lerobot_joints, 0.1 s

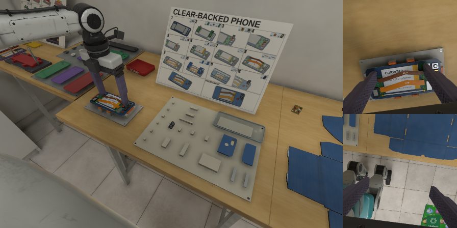R joints 170 57 -122 107 -41 115 -132, 279 -304 1199, 0 0 -100, 0 -100 0, 128. L joints 107 70 -111 90 96 -86 18, 460 450 892, 0 0 -100, -1 -100 0, 99. Torso joints 316. Base. Head 28 46. Camera 141 38 1286, 61 33 -72, 47 -88 0
{"right_j1.pos": 169.5, "right_j2.pos": 57.5, "right_j3.pos": -122.4, "right_j4.pos": 106.6, "right_j5.pos": -41.4, "right_j6.pos": 115.3, "right_j7.pos": -131.6, "right_grip.pos": 100, "left_j1.pos": 107.4, "left_j2.pos": 70.0, "left_j3.pos": -110.6, "left_j4.pos": 89.9, "left_j5.pos": 95.8, "left_j6.pos": -85.9, "left_j7.pos": 18.2, "left_grip.pos": 77, "t1.pos": 315.8, "forward.pos": 0.0, "left.pos": 0.0, "turn_left.pos": 0.0, "pan.pos": 28.0, "tilt.pos": 45.9}

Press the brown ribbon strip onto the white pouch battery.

{"right_j1.pos": 169.5, "right_j2.pos": 57.5, "right_j3.pos": -122.4, "right_j4.pos": 106.6, "right_j5.pos": -41.4, "right_j6.pos": 115.3, "right_j7.pos": -131.6, "right_grip.pos": 100, "left_j1.pos": 107.5, "left_j2.pos": 70.0, "left_j3.pos": -110.6, "left_j4.pos": 89.9, "left_j5.pos": 95.8, "left_j6.pos": -86.0, "left_j7.pos": 18.2, "left_grip.pos": 88, "t1.pos": 315.8, "forward.pos": 0.1, "left.pos": 0.0, "turn_left.pos": 0.0, "pan.pos": 28.0, "tilt.pos": 45.9}
